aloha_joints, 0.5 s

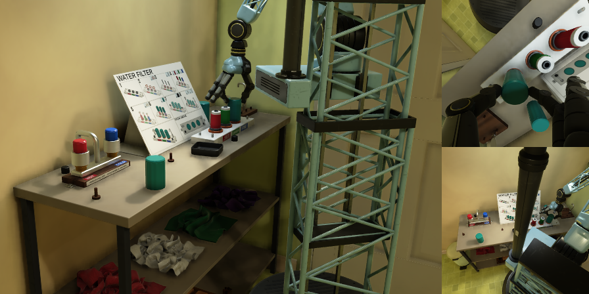R joints 6 37 32 127 -40 26 -38, 531 194 983, -1 4 -100, -11 99 4, 51, tips 0 -39 176, 30 108 170, 0 35 178, -30 108 171. Torso joints 637. Camera -1373 762 1400, 92 -25 -30, -25 -97 3
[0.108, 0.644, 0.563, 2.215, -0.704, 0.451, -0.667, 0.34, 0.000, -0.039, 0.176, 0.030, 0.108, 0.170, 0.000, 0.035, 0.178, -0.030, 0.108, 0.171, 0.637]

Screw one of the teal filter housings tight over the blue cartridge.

[-0.167, 0.572, 0.253, 2.234, -0.385, 0.334, 0.131, 0.24, 0.000, -0.022, 0.172, 0.030, 0.108, 0.170, 0.000, 0.009, 0.170, -0.030, 0.108, 0.171, 0.637]
